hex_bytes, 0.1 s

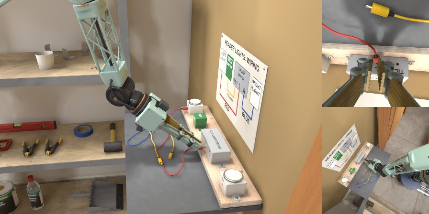R 125 626 922, 78 62 -5, 5 1 100, 11. Camera 689, 0 46 89, 100 0 0

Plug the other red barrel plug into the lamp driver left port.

7E8807815800800800FFF
